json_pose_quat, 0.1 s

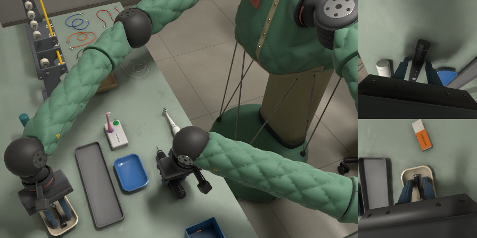R 968 316 19, -5 29 -96, 99 16 0, 26. L 662 348 21, 11 -24 -96, 99 -5 12, 44. Camera 884 807 869, -30 -58 -76, -89 46 0
{"right": {"position": [0.968, 0.316, 0.019], "rotation": [0.114, -0.640, -0.753, -0.097], "gripper": 0.026}, "left": {"position": [0.662, 0.348, 0.021], "rotation": [0.126, 0.723, 0.678, -0.045], "gripper": 0.044}}

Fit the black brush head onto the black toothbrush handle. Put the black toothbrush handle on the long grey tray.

{"right": {"gripper": 0.000}, "left": {"gripper": 0.004}}
